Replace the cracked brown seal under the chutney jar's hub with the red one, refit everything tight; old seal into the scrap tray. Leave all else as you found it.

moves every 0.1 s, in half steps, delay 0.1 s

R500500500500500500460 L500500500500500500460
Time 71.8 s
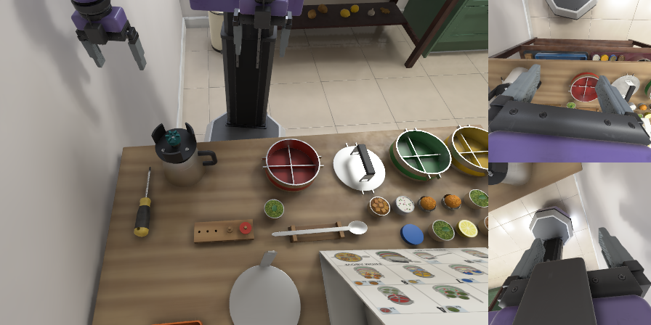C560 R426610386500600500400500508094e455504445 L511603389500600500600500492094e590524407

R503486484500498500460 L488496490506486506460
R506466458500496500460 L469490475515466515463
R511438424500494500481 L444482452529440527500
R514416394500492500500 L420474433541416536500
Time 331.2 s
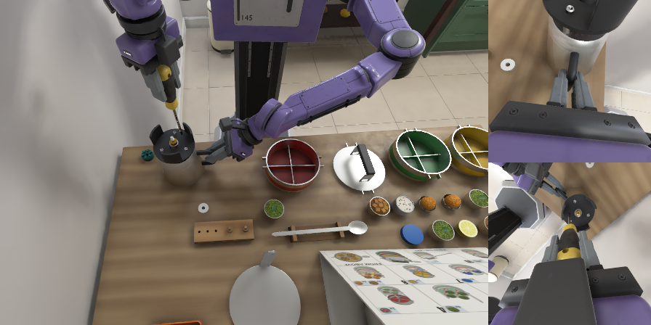C560 R462596349500600499451500413033e432533428 L477654346424564491489500599014e593601386

R474510513502428502500
R486512505500432502500
R496510502500452502500
R500504500
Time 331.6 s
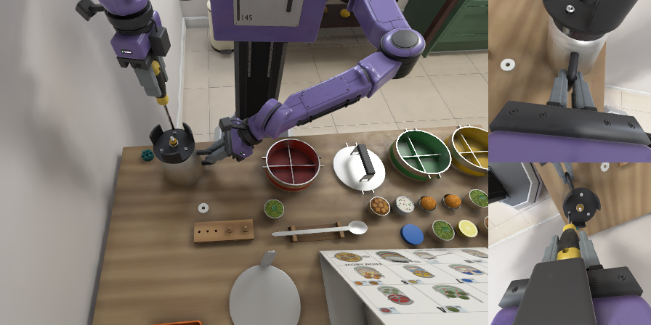C560 R457597353500600500489500401033e424536430 L477654346424564491489500599014e593601386

R502500500500490500500
hold
hold
hold
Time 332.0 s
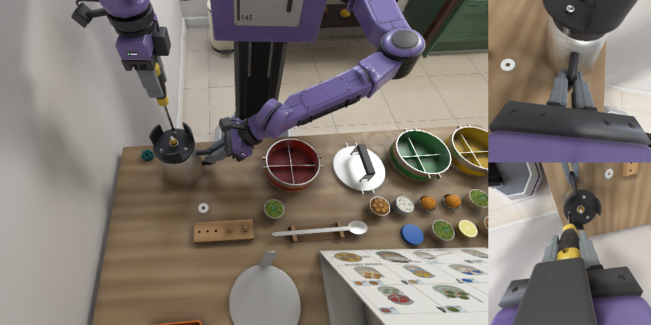C560 R457598353500600500501500400033e423537429 L477654346424564491489500599014e593601386

R500502500
R500504500
R500508500
R500510500500508500500
R500508500500550500500e512490502
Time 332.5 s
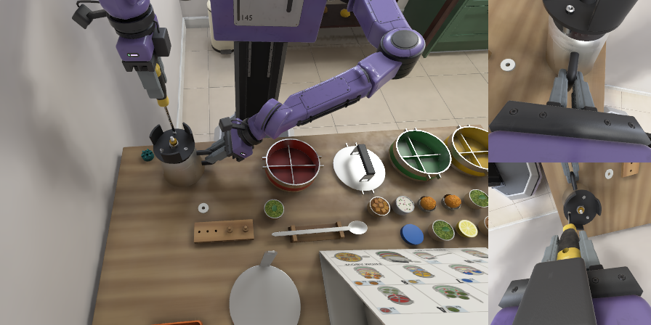C560 R457598353500600500501500400033e423538429 L477654346424564491489500599014e593601386

R500506500500598500500
R502504500500638500500
R502502500500656500500
R502502500502660500500
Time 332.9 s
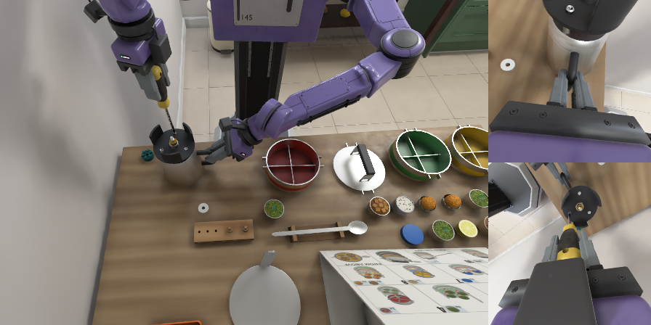C560 R457599353500600500461500408033e427534430 L477654346424564491489500599014e593601386

R500504500502662498500e582464515
R500504500502662498500
R500504500500662498500
R500504500502662500500
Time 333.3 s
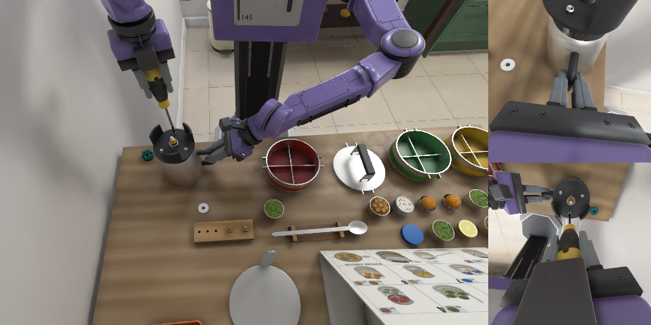C560 R457599353500600500404500472033e440528433 L477654346424564491489500599014e593601386

R498504498502662500500e586488503
R498504498502662500500
R498504500502662500500
R498504502500662502500
